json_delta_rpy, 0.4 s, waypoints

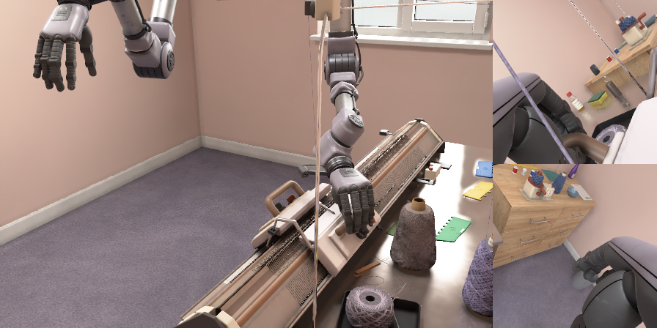R 568 -290 475, 0 0 -100, 100 0 0, 96, tips 15 -12 123, 26 105 124, 5 106 125, -16 106 122, -40 102 103. L 541 249 142, 53 17 -83, -81 -18 -56, 0, tips 10 -35 123, 21 -52 125, 5 -47 123, -11 -47 122, -28 -49 110. Base. Camera 1450 170 666, -91 -14 -38, -14 99 -4

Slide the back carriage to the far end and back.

{"right": {"position": {"x": 1.0, "y": -0.4, "z": 0.7}, "rotation": {"roll": 0.1, "pitch": 0.0, "yaw": 0.0}}, "left": {"position": {"x": 84.4, "y": -42.8, "z": 5.9}, "rotation": {"roll": -0.4, "pitch": -0.5, "yaw": -0.2}, "thumb": {"thumb_x": 7.0, "thumb_y": -28.0, "thumb_z": -12.0}, "index": {"index_x": -1.5, "index_y": 15.3, "index_z": -7.3}, "middle": {"middle_x": 0.0, "middle_y": 4.5, "middle_z": -2.7}, "ring": {"ring_x": -0.2, "ring_y": -0.2, "ring_z": 0.1}, "little": {"little_x": -0.4, "little_y": 0.1, "little_z": 0.0}}}
